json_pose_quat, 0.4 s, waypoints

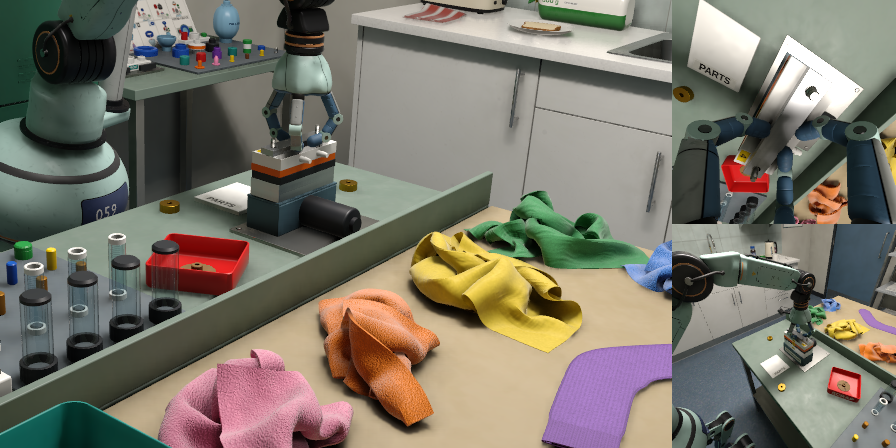R 527 -166 129, 0 0 -100, 98 -19 0, 28, tips 0 -24 132, 17 12 132, -18 11 132. Base. Camera 1167 -1484 570, -37 86 -36, 91 42 6
{"arm": {"position": [0.527, -0.166, 0.129], "rotation": [0.003, 0.770, 0.638, 0.000], "gripper": 0.028, "thumb": [0.000, -0.024, 0.132], "index": [0.017, 0.012, 0.132], "middle": [-0.018, 0.011, 0.132]}, "base": [0.000, 0.000, 0.000]}

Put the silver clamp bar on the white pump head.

{"arm": {"position": [0.527, -0.166, 0.128], "gripper": 0.024, "thumb": [0.000, -0.023, 0.132], "index": [0.017, 0.010, 0.132], "middle": [-0.018, 0.010, 0.132]}}
